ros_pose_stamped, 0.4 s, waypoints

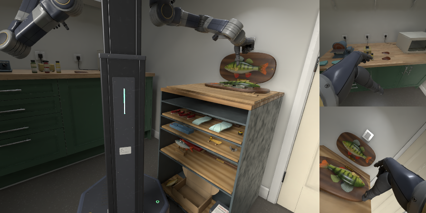R -19 -659 1068, 26 -52 -82, 37 -73 58, 71, tips 15 -12 123, 15 104 124, 7 43 74, -10 40 66, -21 39 60. L 399 318 1209, 51 -39 -76, -77 -61 -21, 96, tips 15 12 123, 21 -106 124, 4 -106 125, -13 -107 122, -28 -104 102. Base. Camera -754 39 1010, 92 -29 -26, -29 -96 4
right_pose: {position: {x: -0.0186, y: -0.6588, z: 1.0683}, orientation: {x: 0.928, y: 0.220, z: 0.068, w: 0.294}}
right_gripper: {position: 0.0705}
right_thumb: {thumb_x: 0.0148, thumb_y: -0.0119, thumb_z: 0.1230}
right_index: {index_x: 0.0150, index_y: 0.1039, index_z: 0.1243}
right_middle: {middle_x: 0.0066, middle_y: 0.0432, middle_z: 0.0744}
right_ring: {ring_x: -0.0098, ring_y: 0.0401, ring_z: 0.0660}
right_little: {little_x: -0.0210, little_y: 0.0387, little_z: 0.0599}
left_pose: {position: {x: 0.3993, y: 0.3183, z: 1.2087}, orientation: {x: 0.830, y: -0.440, z: 0.339, w: 0.055}}
left_gripper: {position: 0.0960}
left_thumb: {thumb_x: 0.0150, thumb_y: 0.0120, thumb_z: 0.1231}
left_index: {index_x: 0.0211, index_y: -0.1056, index_z: 0.1242}
left_middle: {middle_x: 0.0040, middle_y: -0.1062, middle_z: 0.1253}
left_ring: {ring_x: -0.0126, ring_y: -0.1069, ring_z: 0.1215}
left_little: {little_x: -0.0282, little_y: -0.1044, little_z: 0.1022}
base: {forward: 0.0000, left: 0.0000, turn_left: 0.000}

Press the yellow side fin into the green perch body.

finished: true
